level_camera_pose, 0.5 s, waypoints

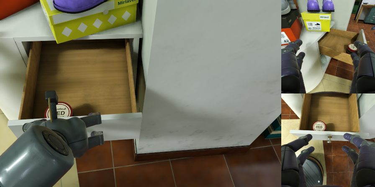R -134 576 280, -5 81 58, 99 -5 15, 94, tips 22 -57 176, 22 56 176, -22 56 176, -22 -56 176. L -425 547 473, 83 32 46, 48 1 -88, 151, tips 22 88 176, 22 -88 176, -22 -88 176, -22 88 176. Camera 749, 5 83 56, 100 -6 0
R467644320495581558599495515094t500500500i500500500m500500500r500500500 L394637368583532546548501412151t500500500i500500500m500500500r500500500

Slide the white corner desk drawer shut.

R470670316492564576599500511094
